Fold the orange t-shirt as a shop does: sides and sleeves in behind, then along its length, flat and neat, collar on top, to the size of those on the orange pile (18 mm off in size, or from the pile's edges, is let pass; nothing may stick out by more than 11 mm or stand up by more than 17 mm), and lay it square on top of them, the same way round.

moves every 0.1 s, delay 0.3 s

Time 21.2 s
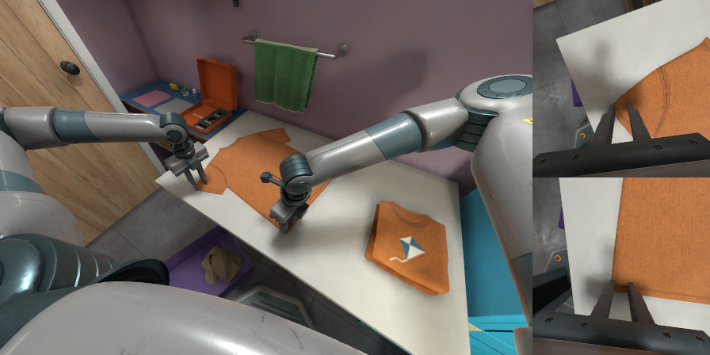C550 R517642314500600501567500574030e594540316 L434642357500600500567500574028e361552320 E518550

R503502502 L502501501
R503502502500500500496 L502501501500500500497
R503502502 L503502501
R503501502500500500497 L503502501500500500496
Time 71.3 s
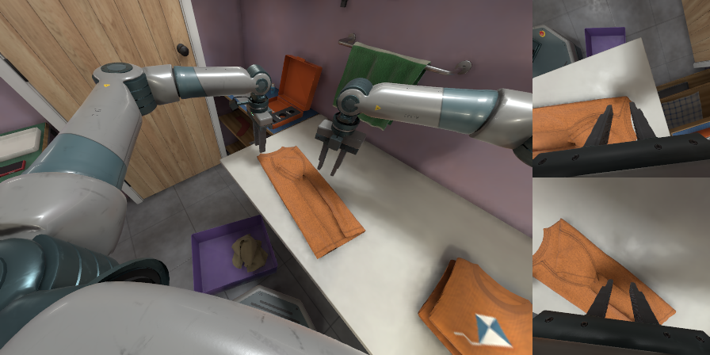C551 R555620356500600500581500441039e620542302 L494625393500600500459500591039e418548356 E518550

R527499485500506500500 L535499497500506500500 B500500522
R526499485499506500500 L533498497500506500500 B500500521
R524499486499505500500 L531499496501505499500 B500500520
R522499486499505500500 L530499496501505499500 B500500518
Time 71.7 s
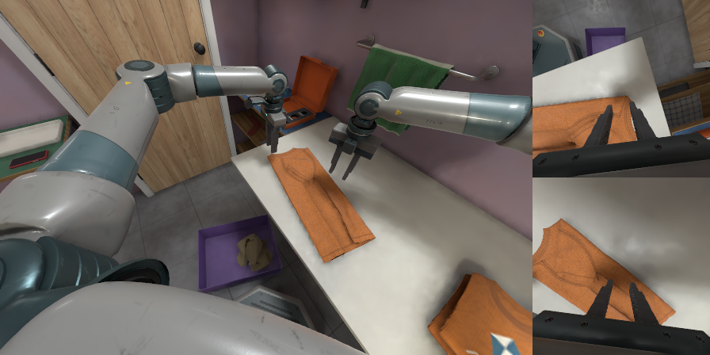C551 R564620352500600500576500435039e627541296 L506625393499600500465500594039e429547358 E518550

R521499487500505500500 L528499496501504500500 B500500517
R519499487 L525499496500504500500 B500500515
R517499489500504499500 L523499495500504500500 B500500514
R515499489500503499500 L521499495500504500500 B500500513
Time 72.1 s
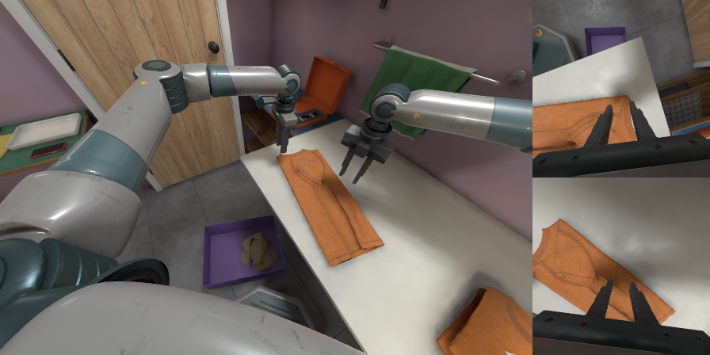C551 R571620348500600500573500431039e633541290 L516625392500600501470500595039e437548359 E518550

R513499491500503500500 L518499496 B500500511
R511499491500503500500 L515499497500503500500e517499499 B500500510
R510499492 L513499497 B500500508
R507499493500502500500e504498495 L511499497 B500500507
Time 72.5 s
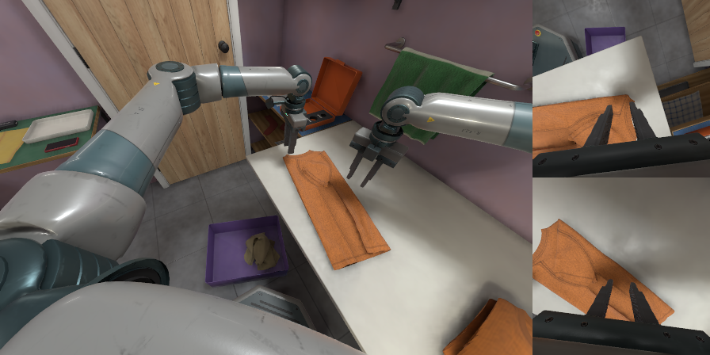C550 R577620344500600500570500428039e637542286 L523624391500600500474500597039e444548359 E518550

R505499495 L508499497500501500500 B500500504
R503499497 L505499498 B500500503
hold
L501499499
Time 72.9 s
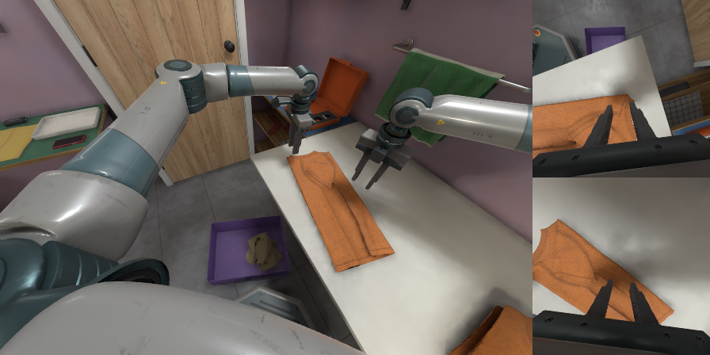C551 R580620342500600500568500427039e640542283 L528624391500600500477500597039e449548359 E518550

R500499499
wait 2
R498499504500501500500 L499499499
R496500510500503500500
R494501517500505500500
